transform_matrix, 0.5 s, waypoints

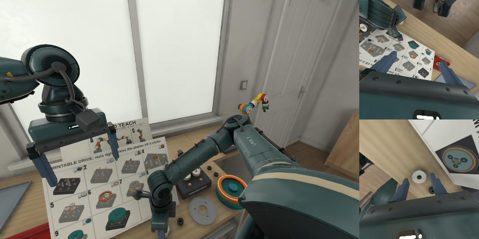R 340 -205 38, 1 0 -100, 71 -70 1, 54. L 412 -65 356, 0 0 -100, 0 100 0, 110. Base. Camera 98 -62 572, 68 -62 -40, -67 -74 0
right matrix: 0.701 0.713 0.007 0.340 0.713 -0.701 -0.004 -0.205 0.003 0.008 -1.000 0.038; gripper: 0.054
left matrix: -1.000 -0.002 0.001 0.412 -0.002 1.000 0.000 -0.065 0.000 0.000 -1.000 0.356; gripper: 0.110
base: 0.000 0.000 0.000

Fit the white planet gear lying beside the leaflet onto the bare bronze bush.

right matrix: 0.701 0.713 0.002 0.339 0.713 -0.701 -0.002 -0.206 0.001 0.003 -1.000 0.015; gripper: 0.032
left matrix: -1.000 -0.002 0.001 0.412 -0.002 1.000 0.000 -0.065 -0.001 0.000 -1.000 0.356
